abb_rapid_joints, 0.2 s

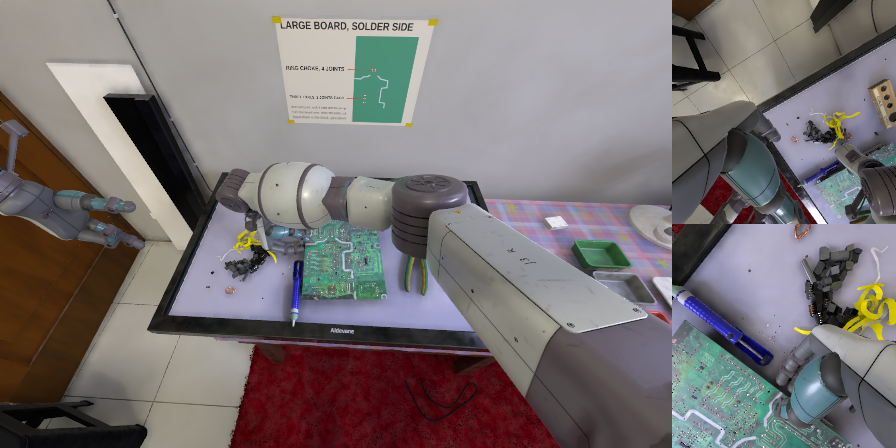R joints 98 -3 -96 63 61 -96 -27, 689 103 642, 10 -85 -51, -7 51 -86, 19, tips 21 38 153, 30 78 154, 6 77 154. L joints 50 90 -30 109 115 -70 103, 563 419 882, 2 -92 -40, 0 -40 92, 83, tips 21 14 152, 22 -125 154, 8 -54 93. Torso joints 371. Base. Head 0 52. Camera 230 -1 1314, 62 0 -78, 0 -100 0
T_ROB_R: MoveAbsJ [97.7,-3.0,-95.8,62.9,60.7,-95.6,-26.8], vmax, fine, tool0;
T_ROB_R: g_MoveTo 19.3;
T_ROB_R: Set_thumb [21.0,37.6,153.1];
T_ROB_R: Set_index [30.1,78.0,154.5];
T_ROB_R: Set_middle [5.9,76.6,154.0];
T_ROB_L: MoveAbsJ [49.5,89.6,-29.6,109.4,114.8,-70.1,102.8], vmax, fine, tool0;
T_ROB_L: g_MoveTo 83.2;
T_ROB_L: Set_thumb [21.1,13.9,151.8];
T_ROB_L: Set_index [22.0,-125.1,154.2];
T_ROB_L: Set_middle [8.4,-54.2,93.3];
Set_torso [371.4];
Set_base [0.0,0.0,0.0];
Set_head [-0.1,51.7];

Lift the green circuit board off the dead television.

T_ROB_R: MoveAbsJ [98.4,-1.9,-97.4,63.8,61.8,-95.2,-26.5], vmax, fine, tool0;
T_ROB_R: g_MoveTo 20.9;
T_ROB_R: Set_thumb [21.3,37.4,153.0];
T_ROB_R: Set_index [30.1,77.6,154.6];
T_ROB_R: Set_middle [5.8,79.8,154.9];
T_ROB_L: MoveAbsJ [49.6,89.4,-29.5,109.3,114.6,-70.3,103.0], vmax, fine, tool0;
T_ROB_L: g_MoveTo 83.3;
T_ROB_L: Set_thumb [21.4,13.7,151.6];
T_ROB_L: Set_index [21.6,-128.7,152.9];
T_ROB_L: Set_middle [8.4,-54.2,93.2];
